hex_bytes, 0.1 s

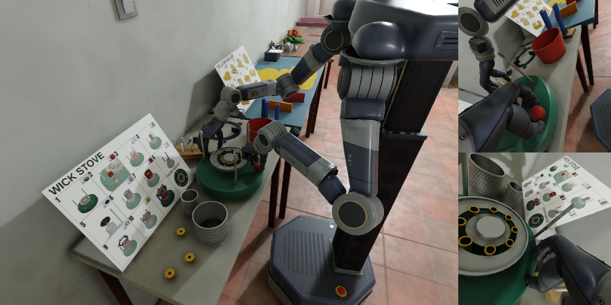R -93 630 874, -1 100 -1, -80 -2 -60, 40, tips 15 19 124, 21 74 125, 4 75 125, -12 75 122, -28 77 109. L 81 615 748, 0 100 0, 37 0 -93, 35, tips 15 -22 124, 24 -72 126, 6 -72 126, -10 -40 66, -21 -39 60. Base. Camera 700, -3 59 80, 100 4 0

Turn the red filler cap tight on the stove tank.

80080080080080080093080080080080080080080080080080080080080080080080080080080280281BB977FF7E18007FA827800800827800800800800800800800800800800
